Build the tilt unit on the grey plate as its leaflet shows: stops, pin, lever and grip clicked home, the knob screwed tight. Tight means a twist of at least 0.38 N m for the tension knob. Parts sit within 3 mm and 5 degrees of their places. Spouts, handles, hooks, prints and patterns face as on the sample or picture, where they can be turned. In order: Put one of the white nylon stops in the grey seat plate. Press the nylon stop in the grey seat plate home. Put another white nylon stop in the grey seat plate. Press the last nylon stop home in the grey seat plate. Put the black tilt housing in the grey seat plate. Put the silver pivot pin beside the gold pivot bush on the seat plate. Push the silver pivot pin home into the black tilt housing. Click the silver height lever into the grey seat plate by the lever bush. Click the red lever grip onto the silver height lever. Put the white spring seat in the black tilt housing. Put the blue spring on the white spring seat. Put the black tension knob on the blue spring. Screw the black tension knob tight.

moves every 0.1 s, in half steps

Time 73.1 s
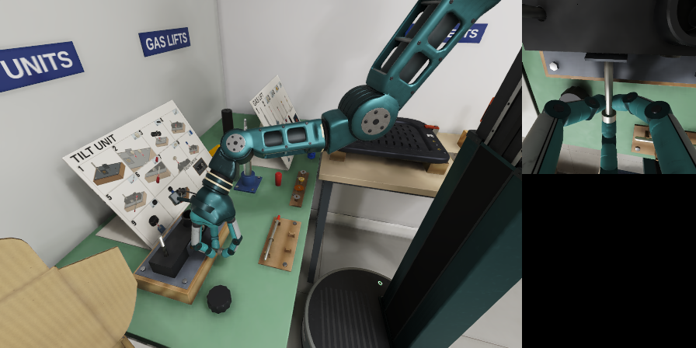C535 R470614343497598482572515568013t500489651i509505651m481511651e548544369

R492500503t501521487i476482479
Rt501521487i476482479
R500498500t501521487i476482479
Rt501521487i476482479
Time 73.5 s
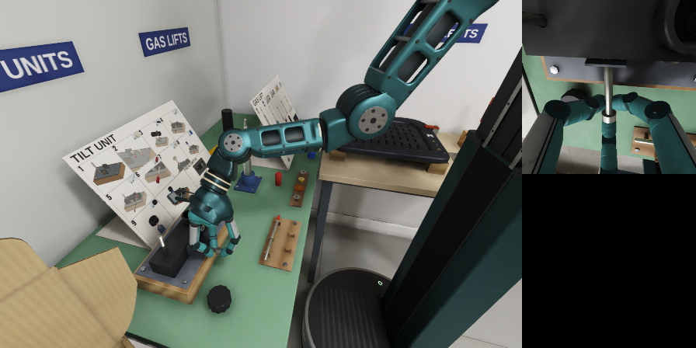C535 R469614343497598482572515568013t500489651i509505651m481511651e547543369

Rt501521487i476481479
R493500502t501521487i476481478
R483500504t501521487i476481478m524486486
R476500508t501521487i476481478
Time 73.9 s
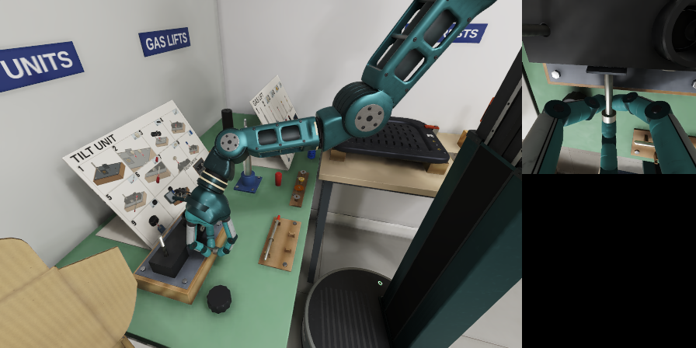C535 R467614344497598482572514568013t500489651i509505651m481511651e545542369

R473500509t501521487i476481478
R478500507t501511494i487490491m513493494
Rt500499500i500500501m501500500
Ri501500500m500500499
